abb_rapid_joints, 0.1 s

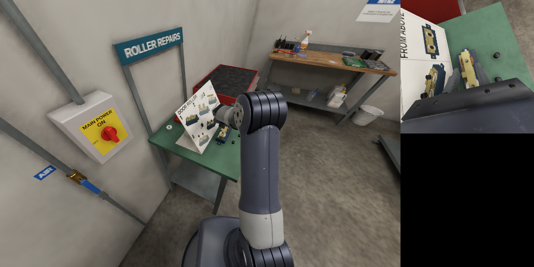R joints -13 44 77 143 -34 60, 671 69 95, 53 -22 -82, -36 -93 2, 38. Torso joints 522. Base. Camera 22 163 669, 69 7 -72, 11 -99 0
MoveAbsJ [-13.4,44.5,76.9,143.4,-34.4,60.4], vmax, fine, tool0;
g_MoveTo 37.9;
Set_torso [522.4];
Set_base [0.0,0.0,0.0];

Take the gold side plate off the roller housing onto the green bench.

MoveAbsJ [-13.4,45.7,77.3,141.9,-33.1,62.3], vmax, fine, tool0;
Set_base [0.0,0.1,0.0];
